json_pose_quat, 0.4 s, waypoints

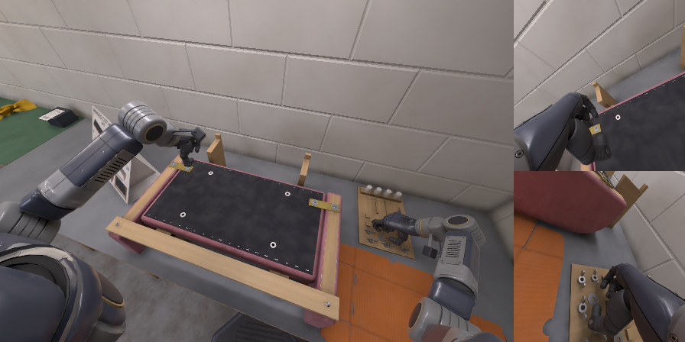R 489 -419 27, 0 0 -100, 65 76 0, 18, tips 17 24 106, 17 70 108, 7 43 74, -10 40 66, -21 39 59. L 522 282 303, 0 0 -100, -100 0 0, 19, tips 17 -23 106, 17 -70 107, 7 -44 74, -10 -40 66, -22 -39 60. Base. Camera 111 12 739, 66 10 -75, 16 -99 0
{"right": {"position": [0.489, -0.419, 0.027], "rotation": [0.000, -0.344, -0.939, 0.001], "gripper": 0.018, "thumb": [0.017, 0.024, 0.106], "index": [0.017, 0.070, 0.108], "middle": [0.007, 0.043, 0.074], "ring": [-0.010, 0.040, 0.066], "little": [-0.021, 0.039, 0.059]}, "left": {"position": [0.522, 0.282, 0.303], "rotation": [0.001, -0.708, 0.706, 0.000], "gripper": 0.019, "thumb": [0.017, -0.023, 0.106], "index": [0.017, -0.070, 0.107], "middle": [0.007, -0.044, 0.074], "ring": [-0.010, -0.040, 0.066], "little": [-0.022, -0.039, 0.060]}, "base": [0.000, 0.000, 0.000]}

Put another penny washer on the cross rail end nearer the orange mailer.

{"right": {"position": [0.490, -0.421, 0.005], "thumb": [0.017, 0.023, 0.107], "index": [0.017, 0.071, 0.108], "middle": [0.007, 0.044, 0.074], "ring": [-0.010, 0.041, 0.065]}, "left": {"index": [0.017, -0.070, 0.108], "little": [-0.021, -0.039, 0.060]}}
